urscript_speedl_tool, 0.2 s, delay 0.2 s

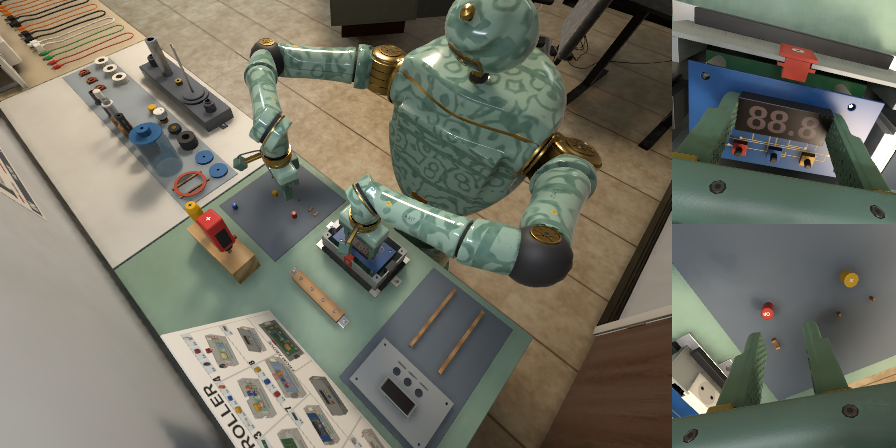R -134 646 484, 0 100 0, -51 0 86, 31. L 64 690 342, 0 100 0, -71 0 70, 69. Base. Camera 1616, 0 86 51, 100 0 0

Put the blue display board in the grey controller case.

speedl(in_tool([0.000, 0.000, 0.000, 0.00, 0.00, 0.00]), a=5) # right
rq_move(183) # right
speedl(in_tool([-0.005, 0.000, 0.025, 0.00, 0.00, 0.00]), a=5) # left
rq_move(118) # left
set_base([0.000, 0.000, 0.00])
